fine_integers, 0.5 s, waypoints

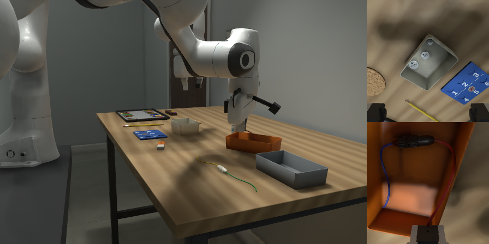R 668 106 853, 5 6 -100, -68 -73 -8, 0. L 605 372 961, 0 0 -100, -76 -65 0, 79. Camera 213 -696 1048, 31 93 -19, 95 -32 0
66838,10556,85337,-28521,11320,-321,0,60483,37192,96080,28530,-13120,-30,7879

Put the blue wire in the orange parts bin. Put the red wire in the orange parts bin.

69854,12392,81819,-26169,16117,-323,3,60514,37181,96086,28542,-13133,-48,7879
